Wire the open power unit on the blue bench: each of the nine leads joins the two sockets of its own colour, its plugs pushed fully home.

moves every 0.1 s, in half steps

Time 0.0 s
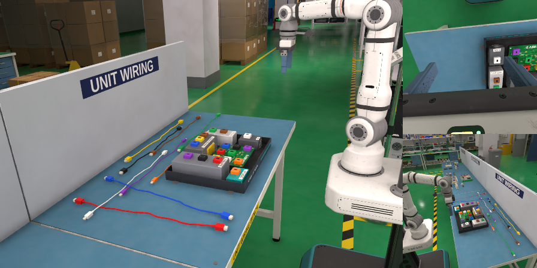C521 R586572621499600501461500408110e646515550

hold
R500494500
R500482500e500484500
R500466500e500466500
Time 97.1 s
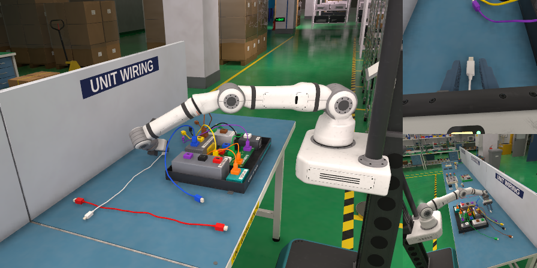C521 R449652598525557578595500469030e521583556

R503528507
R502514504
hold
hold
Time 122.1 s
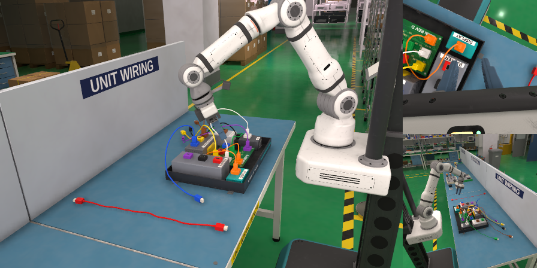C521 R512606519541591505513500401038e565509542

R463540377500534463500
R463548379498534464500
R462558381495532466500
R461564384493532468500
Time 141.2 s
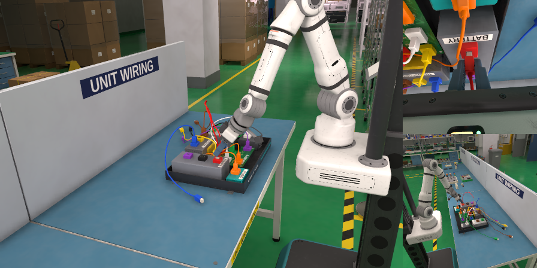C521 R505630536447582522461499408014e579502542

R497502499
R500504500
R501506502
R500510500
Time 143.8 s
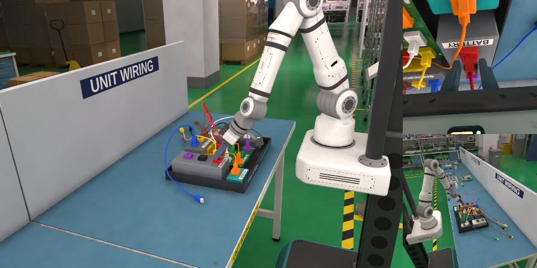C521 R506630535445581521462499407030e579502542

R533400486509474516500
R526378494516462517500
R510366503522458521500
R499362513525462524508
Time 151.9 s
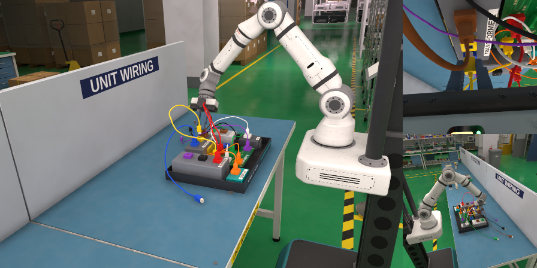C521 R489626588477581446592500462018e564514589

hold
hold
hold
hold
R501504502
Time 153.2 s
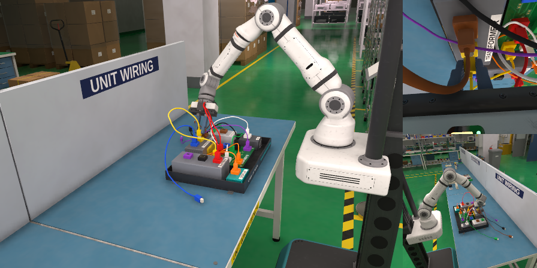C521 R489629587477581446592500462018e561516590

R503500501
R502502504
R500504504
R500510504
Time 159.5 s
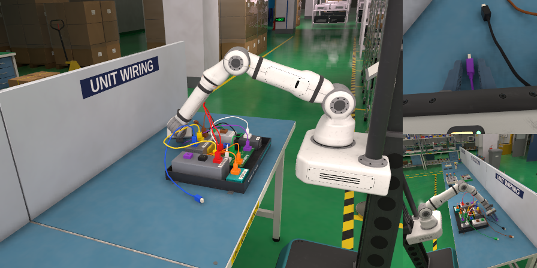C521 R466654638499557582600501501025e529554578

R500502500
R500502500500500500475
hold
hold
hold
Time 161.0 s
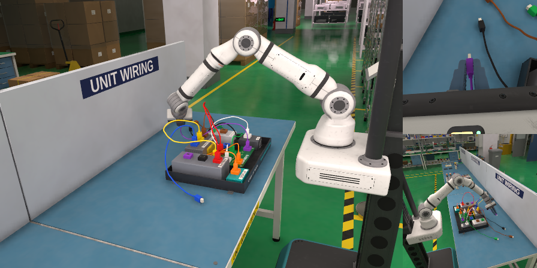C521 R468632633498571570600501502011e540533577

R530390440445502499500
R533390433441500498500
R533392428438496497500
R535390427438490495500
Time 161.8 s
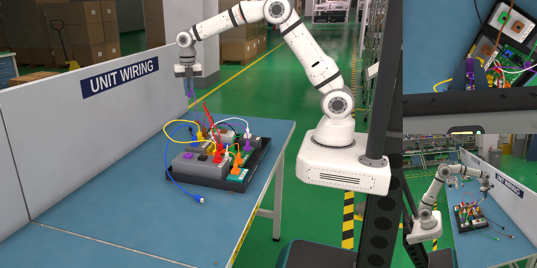C521 R481590603500600496598501521011e566509578

R530436373442458480500
R526454364445456477500
R520478360451454475500
R517496361457454474500
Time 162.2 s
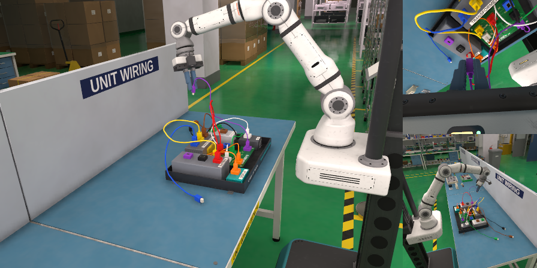C521 R486580577519591464587501549011e563510575

R505522370470454480500
R492548385481454486500
R473576414493456492500
R461598441497458497500
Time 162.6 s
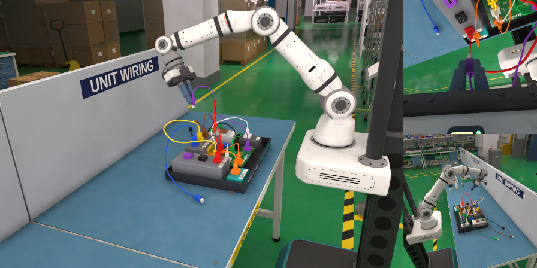C521 R485588554541582461567501574011e551520568

R454614467499460498500
R459620480500462500500
R474620485500466500500
R492614486499472503500
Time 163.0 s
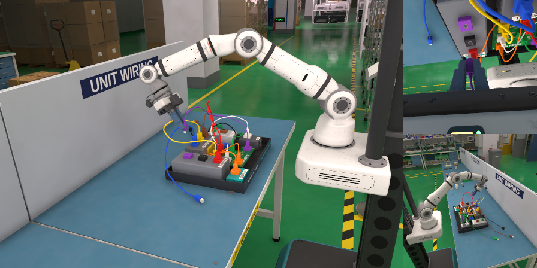C521 R477611549551582473545501589011e536537563

R508594488501482502500
R516568491
R515534494
R507512497
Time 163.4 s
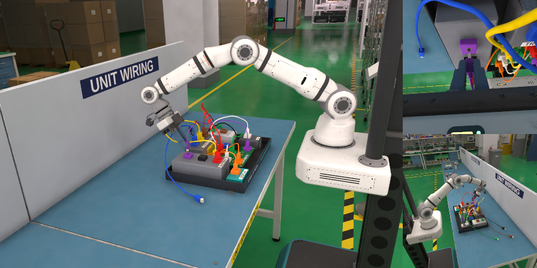C521 R478626547552582478538501592011e533542560

hold
hold
hold
hold
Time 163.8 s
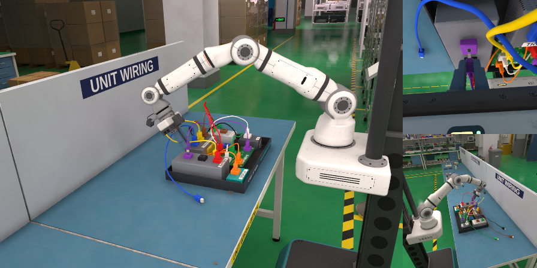C521 R479627547552582478538501592011e533541560

hold
R499504503
R497510503
R496514502
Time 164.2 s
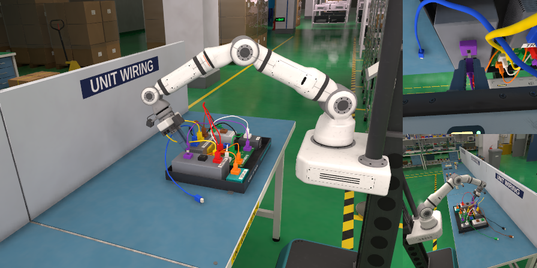C521 R479627547552582478538501592011e533542561

R500512500
R502506499
R504502498
R506500498
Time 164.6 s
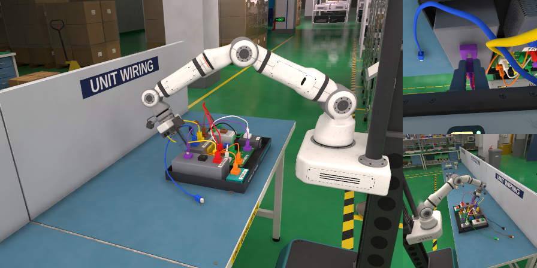C521 R479629547552582478538501592011e533543561

R506502498
hold
R501502502
hold
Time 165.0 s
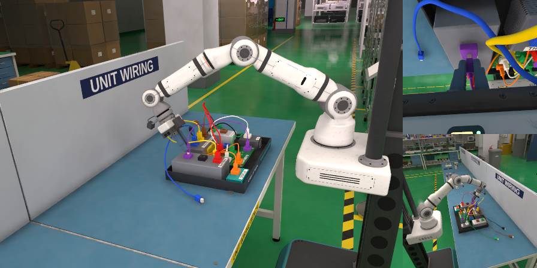C521 R479629547552582477538501592011e533542560

R498506501500500500500
R500510500
R500512500
R500510500
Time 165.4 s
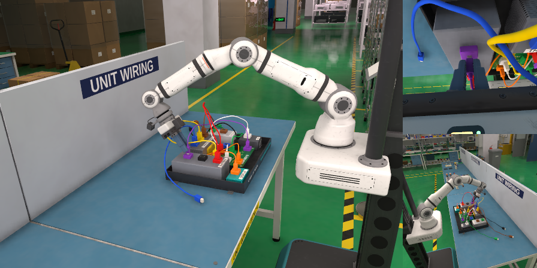C521 R479630547552582477538501592011e532543560

hold
hold
hold
R500514500
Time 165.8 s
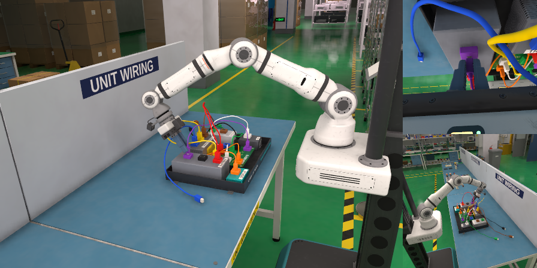C521 R479631547552582477538501592011e532544560

R500520500
R500518500
hold
R500508500
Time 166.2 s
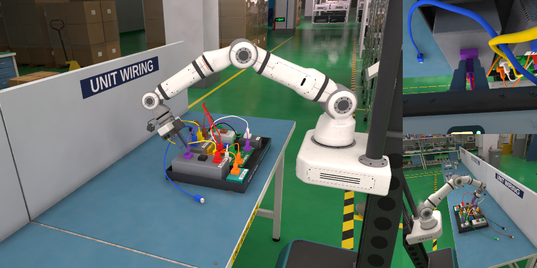C521 R479632547553582477538501592011e532544560

R500502500
hold
R500500500
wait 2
R500500500500500500519
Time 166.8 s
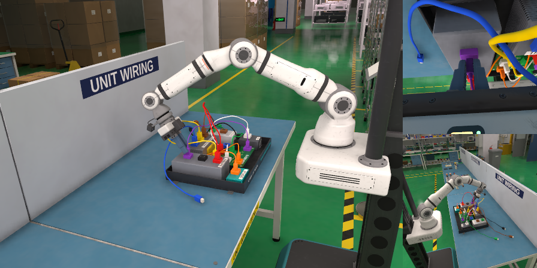C521 R479632547552582477538501592011e532544560

hold
hold
hold
hold
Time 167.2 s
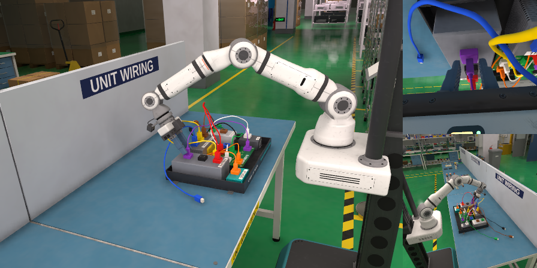C521 R479632547552582477538501592030e532544560

hold
R491486504
R474462511501502502500
R444442510505508511500
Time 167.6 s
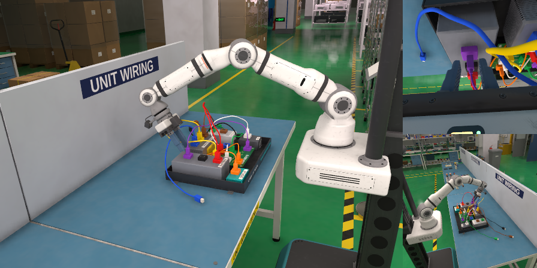C521 R475627548551583477539501592030e532545561

R413434503510516524500
R388442496517524536508
R373462496524530542500
R372480520529532544500
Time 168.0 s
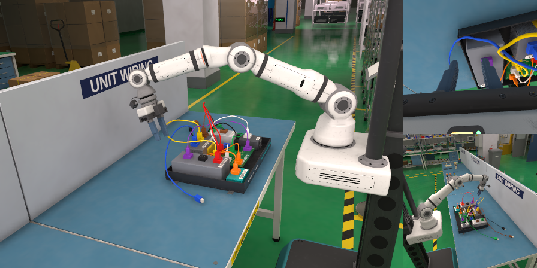C521 R456617548530593481552501585038e530547560

R382494561532534545500
R404498602536536546500
R427498627540538546500
R447498640546538544500
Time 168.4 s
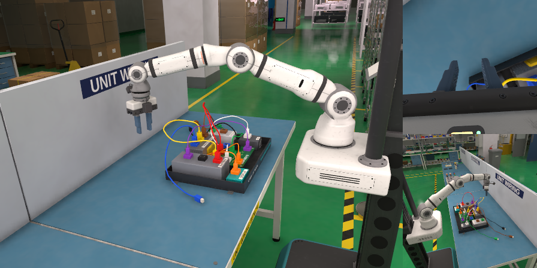C521 R435616569494600505574501568038e530548563

R467496647549538540500
R488496650550536538500
R507494649553536534500
R525494645553536530500
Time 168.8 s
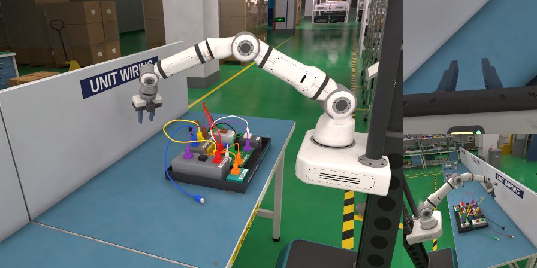C521 R433615595478590537587501549038e535539567

R538492645554534526500
R550492639551532520500
R561492633548530517500
R572500624541526511500
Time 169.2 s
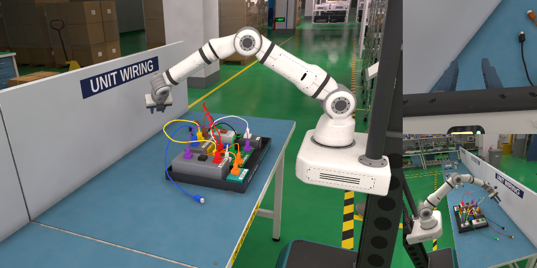C521 R443614625479566573597502526038e538535571

R580512616529518508500
R588526604517510504500
R594540591
R593556581
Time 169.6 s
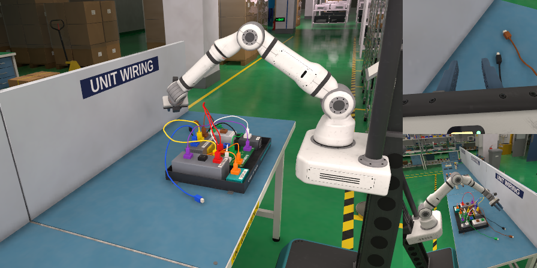C521 R461620646483557580598502520038e542531579

R592566572
R582576568
R565584564
R542584556
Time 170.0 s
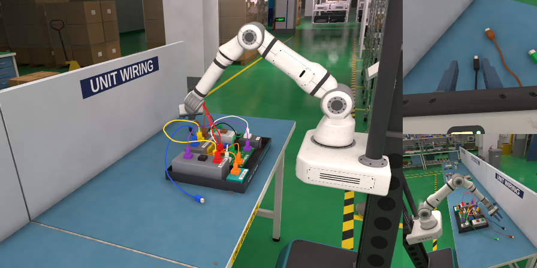C521 R475633658483557580598502520038e544532589

R517574543
R502550525
R498524512
hold
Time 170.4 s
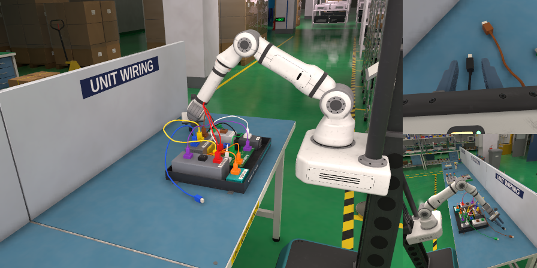C521 R477644664483557581598501520038e541540594

hold
hold
R496514512502504499490
R494528526506508500500
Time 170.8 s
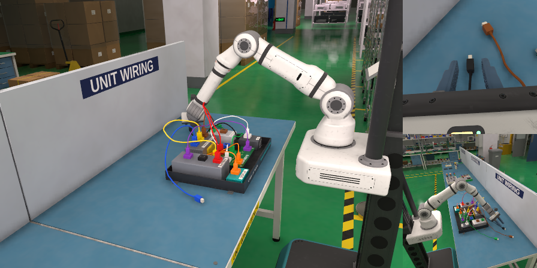C521 R476645665484556581598501519038e541541594

R492542529506508500500
R494542522504506500500
R498532512
R500524506
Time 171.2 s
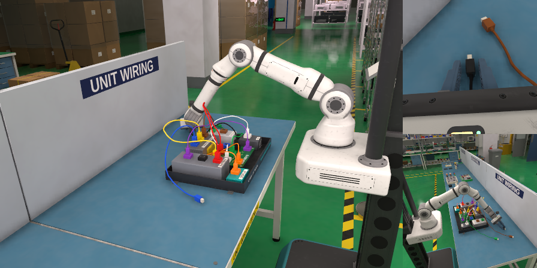C521 R475653670487554583599501514028e537550597

R501514502
hold
hold
R500502500500500500472
hold
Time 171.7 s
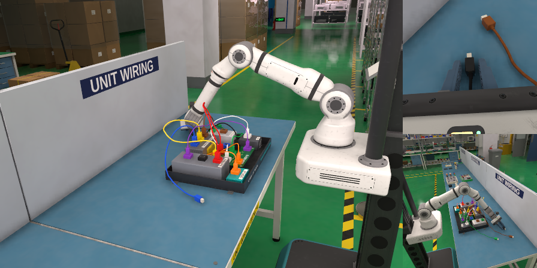C521 R475654670487553584599501515028e537551597

hold
hold
hold
hold
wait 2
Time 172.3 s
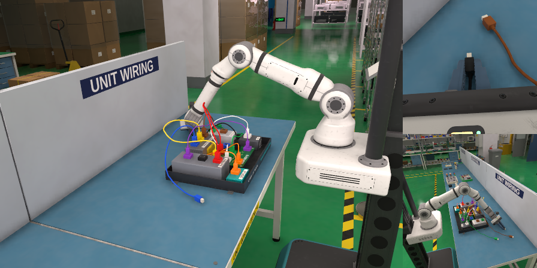C521 R475654670487553584599501515014e537551597

R502470499
R500434496496500500500
R499398483484500498500
R504388468472500496500
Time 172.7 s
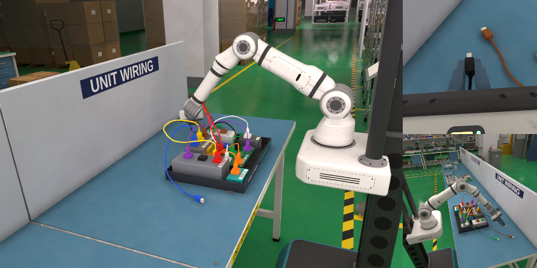C521 R475640668488559580599501515014e541542596

R504384453463500494500
R504388442458500493500
R502390432454500493500
R505392427454500493500
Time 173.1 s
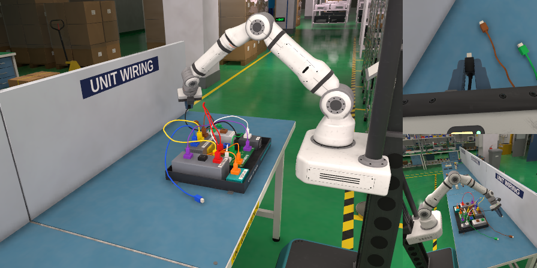C521 R476618656490580560599501515014e553524590

R507392422449500493500
R507392417447500492500
R505394412444492490500
R506398404445486488500
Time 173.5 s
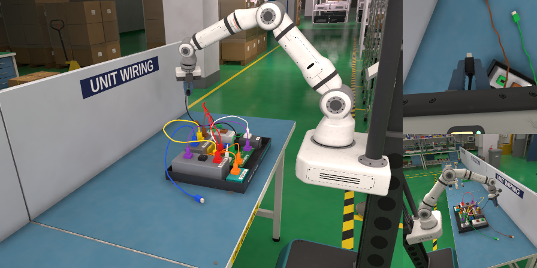C521 R477597639494596528598501518014e562515587

R508408393445478486500
R509422380446474485500
R513442367446472483500
R516458359449470480500
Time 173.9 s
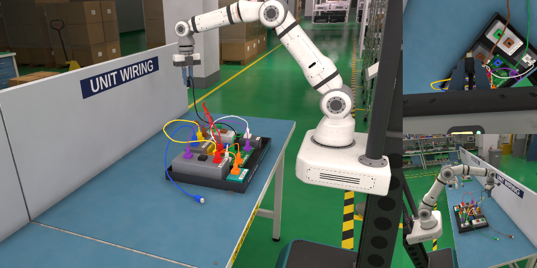C521 R479582615502600492594501535014e564512584

R516476355450468477500
R516488355453466476500
R516494355457466474500
R519496356462466475500
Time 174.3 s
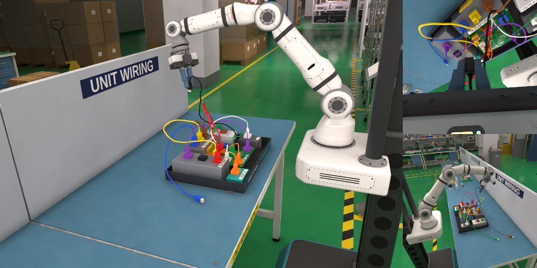C521 R482579586522591466583501556014e559515580

R520498360469466476500
R519504362476466478500
R517520368486466486500
R515542377495466493500
